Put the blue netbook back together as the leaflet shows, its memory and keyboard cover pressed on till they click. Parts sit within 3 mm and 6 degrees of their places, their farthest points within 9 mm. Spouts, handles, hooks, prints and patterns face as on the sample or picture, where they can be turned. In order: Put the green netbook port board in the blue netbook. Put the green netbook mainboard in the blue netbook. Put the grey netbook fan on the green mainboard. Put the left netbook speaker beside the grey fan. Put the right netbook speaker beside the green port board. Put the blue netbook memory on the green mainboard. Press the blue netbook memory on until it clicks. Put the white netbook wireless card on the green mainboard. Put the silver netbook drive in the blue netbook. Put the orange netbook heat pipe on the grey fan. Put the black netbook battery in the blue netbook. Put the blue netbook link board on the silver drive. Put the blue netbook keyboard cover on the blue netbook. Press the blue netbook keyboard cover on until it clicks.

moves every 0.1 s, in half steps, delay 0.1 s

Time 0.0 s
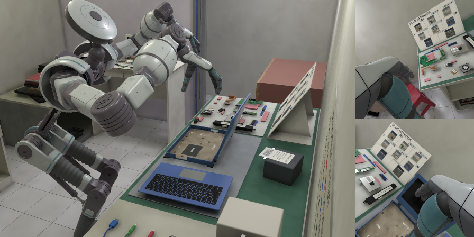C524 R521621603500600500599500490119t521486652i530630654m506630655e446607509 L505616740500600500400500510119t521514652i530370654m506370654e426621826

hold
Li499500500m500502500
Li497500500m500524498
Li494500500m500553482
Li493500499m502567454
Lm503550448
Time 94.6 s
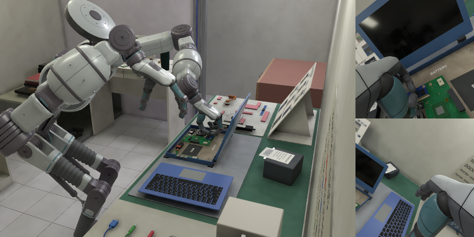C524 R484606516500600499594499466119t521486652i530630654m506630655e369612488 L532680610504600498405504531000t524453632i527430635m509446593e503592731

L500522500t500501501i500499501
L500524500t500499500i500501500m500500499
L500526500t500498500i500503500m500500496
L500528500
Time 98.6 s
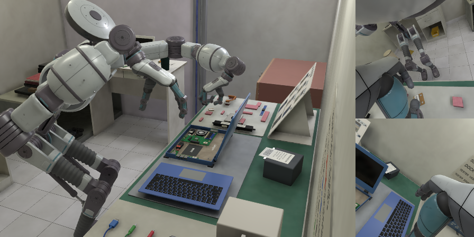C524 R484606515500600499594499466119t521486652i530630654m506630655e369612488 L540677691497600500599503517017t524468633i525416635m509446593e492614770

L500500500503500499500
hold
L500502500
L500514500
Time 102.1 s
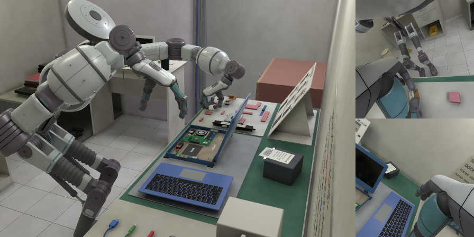C524 R484606516500600499594500466119t521486652i530630654m506630655e369612488 L540680691499600500598501517011t524465633i527422635m509445579e492616770

L481456454502484501500e502476492
L472462427500476500500e505478487
L463472406499470502500e509490482
L458484395499464502500e509496482
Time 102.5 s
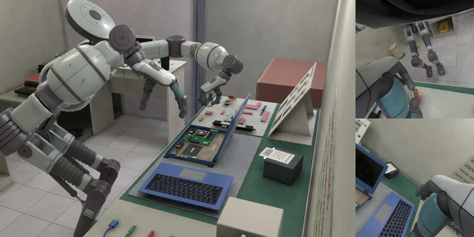C524 R484606515500600499594499466119t521486652i530630654m506630655e369612488 L534672676499600501594501534011t524465633i526422635m509445579e494612767

L457490388500458500500e510496480
L455496384497456501500e510498480
L454500386497454501500e510498480
L454500386497454501500e510492476
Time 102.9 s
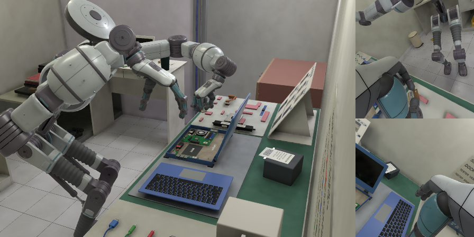C524 R484606515500600499594500466119t521486652i530630654m506630655e369612488 L524671652498600502579500562011t524464633i526422635m509445579e496610761

L455500384496454500500e510492476
L453500383496454500500e511486469
L454504386497456501500e514478457
L455502384497460498500e516474446
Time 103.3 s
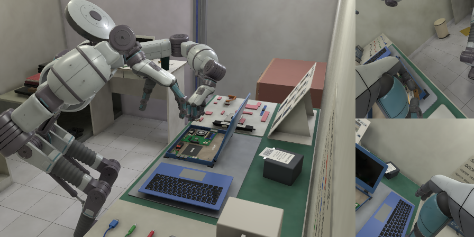C524 R484606516500600499594499466119t521486652i530630654m506630655e369612488 L514671627498600502554500584011t524464633i526422635m509445579e499606752

L456508387497464498500e515470439
L462512405496470500500e512472444
L470518426496478500500e510484452
L484524457498488499500e507496469
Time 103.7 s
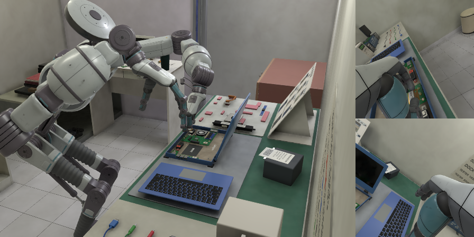C524 R484606515500600499594500466119t521486652i530630654m506630655e369612488 L506673606498600501534500594011t524464633i526422635m509445579e502600739

L493526484498496499500e504504486
L499518497e501508503
Le501510503
hold
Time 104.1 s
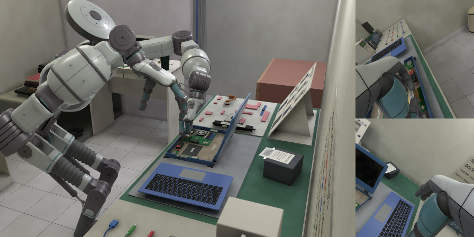C524 R484606516500600499594499466119t521486652i530630654m506630655e369612488 L505676604498600500532501595011t524464633i526422635m509445579e503601738

hold
hold
L500504500501500505500
L500508500504502512500
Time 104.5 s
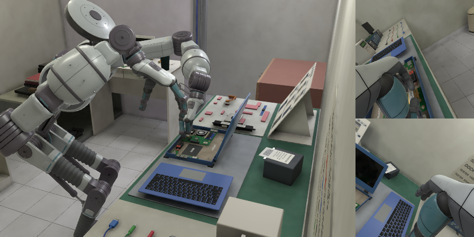C524 R484606515500600499594499466119t521486652i530630654m506630655e369612488 L505677604497600500532501595011t524464633i526422635m509445579e503602737

L500512500504502512500
L500510500
L500508500
L500504500
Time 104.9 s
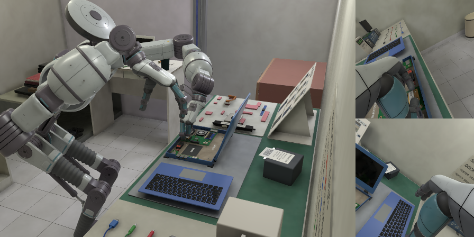C524 R484606515500600499594499466119t521486652i530630654m506630655e369612488 L505679604492600502533501594011t524464633i526422635m509445579e504605736

L500504500
L500506500
L500508500
L500510500
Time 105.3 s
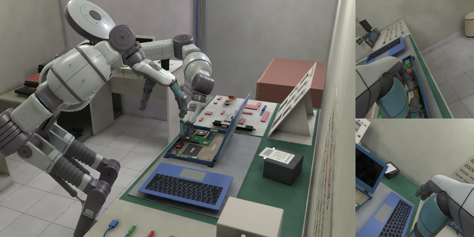C524 R484606516500600499594499466119t521486652i530630654m506630655e369612488 L505679604492600502533501595011t524464633i526421635m509445579e504606736

L500512500
L500514500
L500514500e500500500
L500516500
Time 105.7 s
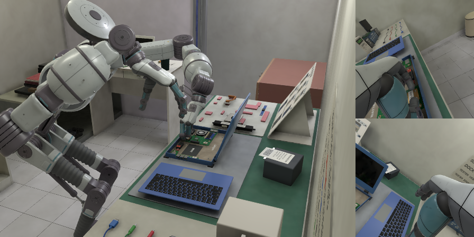C524 R484606516500600499594499466119t521486652i530630654m506630655e369612488 L505680604492600502533501595011t524464632i526421635m509445579e504605736

hold
L501500498
L501500498
hold
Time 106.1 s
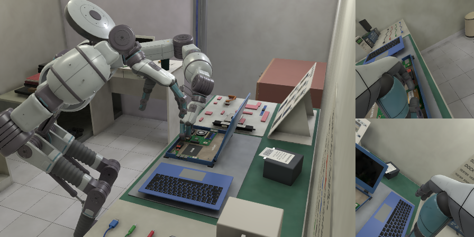C524 R484606515500600499594499466119t521486652i530630654m506630655e369612488 L505680604492600502533500595011t524464633i526421635m509445579e504605736

L500502500
hold
hold
Lt501497499i501505499
Lt500499500i500502500
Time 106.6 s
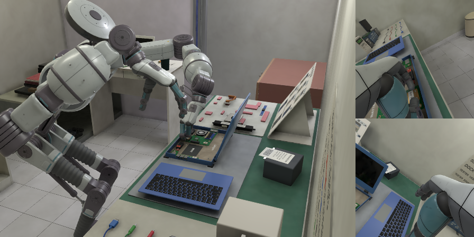C524 R484606516500600499594499466119t521486652i530630654m506630655e369612488 L505680604492600502533500595011t524464633i526421635m509445579e504605736

Lt500501500i500499500
hold
Lt500501500i500498500
Lt500502500
Lt500504501i499497500
Lt500505501i499495500
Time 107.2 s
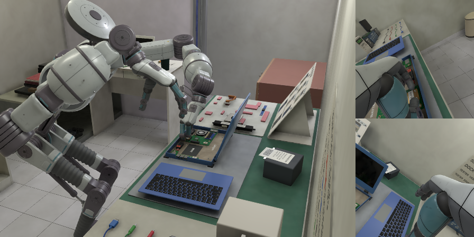C524 R484606515500600499594499466119t521486652i530630654m506630655e369612488 L505680604492600502533500595013t524465632i526420635m509445579e504606736

Lm500500502
Lt500501500m500501507
Lm500500507
Lt500499500m500500507
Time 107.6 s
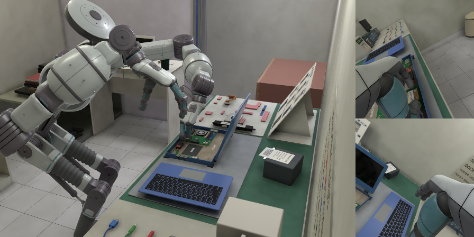C524 R484606515500600499594499466119t521486652i530630654m506630655e369612488 L505680604492600502533501595018t524469633i525415635m509446583e504606736

Lm500500507
L500498500m500501506
L500494500
L500490500m500500502
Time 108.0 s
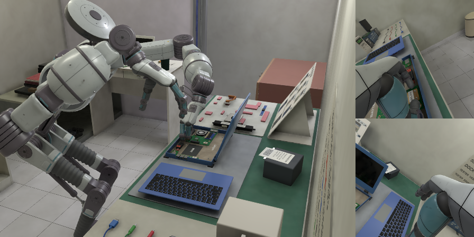C524 R484606515500600499594499466119t521486652i530630654m506630655e369612488 L505680604492600502533501595017t524468633i525415635m509446591e504605736

L500488500t500499500i500501500
L502492501494498494500t500496500i501504500
L503498502487496487500t500495500i501505500
L503502502488498488500i501505500
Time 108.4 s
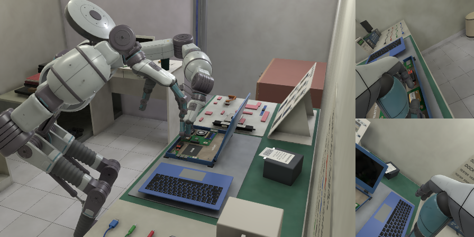C524 R484606515500600499594499466119t521486652i530630654m506630655e369612488 L505678604495600499532502595014t524466633i526417635m509446592e503605739

Li500505500
L500502500498500499500i500505500
Lt500499500
Lt500498500
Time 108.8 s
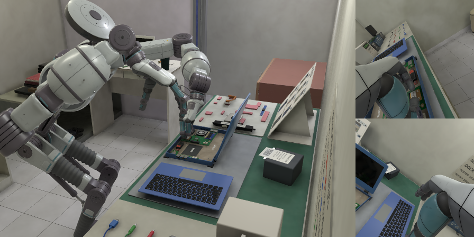C524 R484606515500600499594499466119t521486652i530630654m506630655e369612488 L506678604499600495531505595008t524463633i526424635m509446592e503605741

Lt500497500
Lt500496500
L500504500t500499499i500502499
L500508500t500501500i500500501
L500508500t500501500i500501500
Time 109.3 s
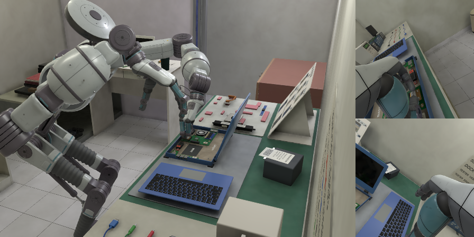C524 R484606515500600499594499466119t521486652i530630654m506630655e369612488 L506679604499600495531505595004t524460633i527426635m509446592e503605741

L500508500t500498499i500502499m500500499
L500510500t500496499m500500496
Li500503498
Lm500500496
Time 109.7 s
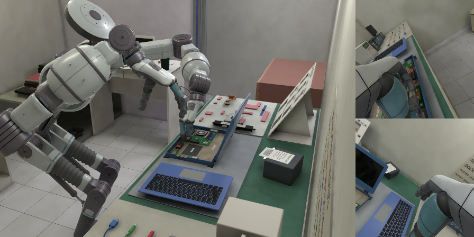C524 R484606516500600499594499466119t521486652i530630654m506630655e369612488 L506679604499600495531505595004t524460632i527425635m509446590e503606741

Li501504499m500500496
Lm500500496
L501510498
Lm500500496
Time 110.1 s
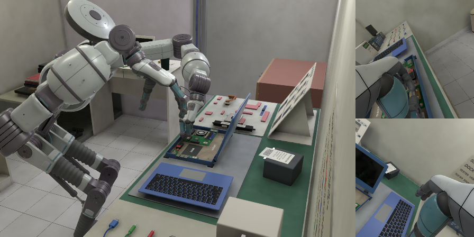C524 R484606516500600499594499466119t521486652i530630654m506630655e369612488 L506679604499600495531505595004t524460632i527425635m509446585e503606740

hold
hold
L500504500t500498500i500502499
L500496500t500499500i500501500m500500501
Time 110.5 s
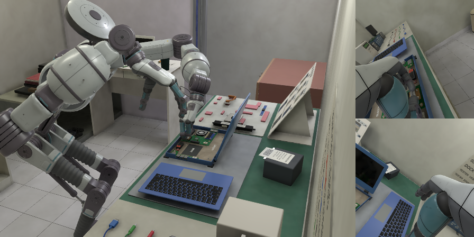C524 R484606516500600499594499466119t521486652i530630654m506630655e369612488 L506679604499600495531505595004t524460632i527425635m509446582e503606740

L500484500500498500500t500501500i500499500m500500502
L503470502500492500500
L517464515502474501500t500505500i499494500m500500505e488452523
L532468528501456503500t500504501i499494500m500500507e480428533
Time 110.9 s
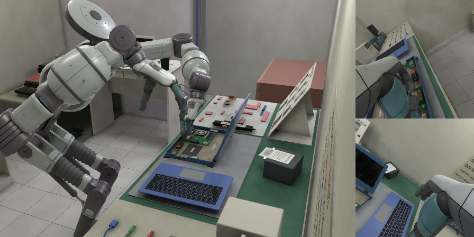C524 R484606515500600499594500466119t521486652i530630654m506630655e369612488 L507675604499600495526505596005t524460632i527425635m509446584e502601743

L541474536501444503500m500500507e474416536
L547482542501438503500m500500505e468404530
L545490538501436503500
L540494534502440501500t500501500e473422507
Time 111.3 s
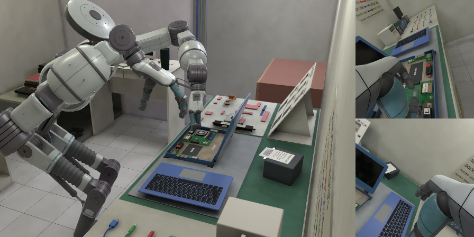C524 R484606516500600499594499466119t521486652i530630654m506630655e369612488 L516670613498600496483504599011t524464633i526419635m509446591e495581749

L537494532503442502500m499500501e487478513
L539498535503436502500e501536533
L546498539502426501500e508558530
L550500542503420499500e508534507
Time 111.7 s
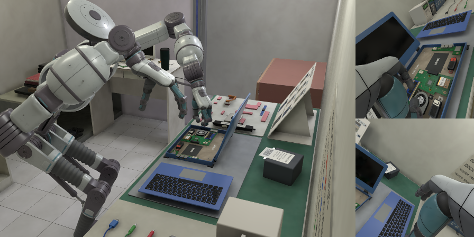C524 R484606515500600499594499466119t521486652i530630654m506630655e369612488 L524669620498600497440501580011t524464633i526419635m508446592e494584754

L549498539504416500500e507502485
L547498538504416500500e508488467
L546502539504416500500e510488460
L550502542504414500500e513488447
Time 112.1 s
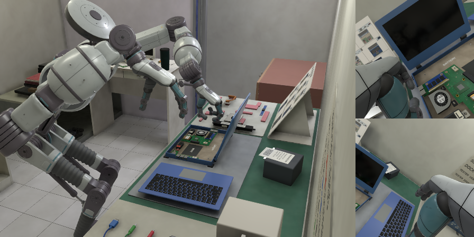C524 R484606515500600499594499466119t521486652i530630654m506630655e369612488 L535669629498600497405499530012t524464633i526419635m508446593e496583750

L550502542504414500500e514490441
L550502542506416501500e515492437
L551502543506416501500e515500439
L553502544506414501500e515506439
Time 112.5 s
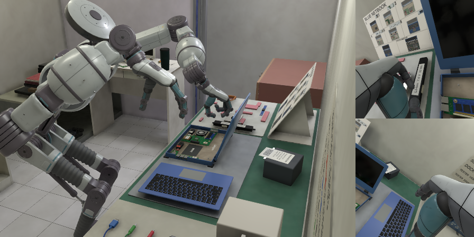C524 R484606516500600499594499466119t521486652i530630654m506630655e369612488 L546669638499600497406498467012t524464633i526419635m508446593e499582739

L556506547506414501500e513502436
L556508550506420501500e511504443
L559508549504426500500e512516453
L546514539504442500500e512526465
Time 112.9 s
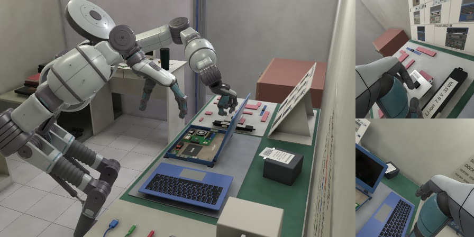C524 R484606515500600499594499466119t521486652i530630654m506630655e369612488 L559670649500600499442499419012t524464633i526419635m508446593e501584729

L527522525504466500500e509520473
L512522512504486500500e507518485
Le502506492
L498504499500498500500
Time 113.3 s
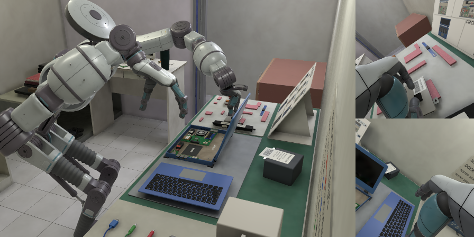C524 R484606515500600499594499466119t521486652i530630654m506630655e369612488 L565673654500600501462500407012t524464633i526419635m508446593e502588725

hold
hold
L503512499
L503520499
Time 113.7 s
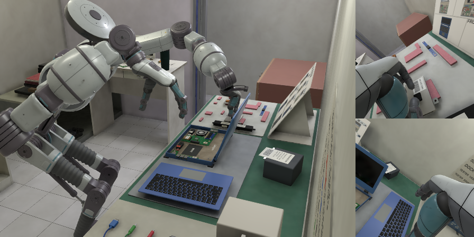C524 R484606516500600499594499466119t521486652i530630654m506630655e369612488 L565674654500600500463500407012t524464633i526419635m508446593e503588725

L501520498
L500514500
L500508500
hold
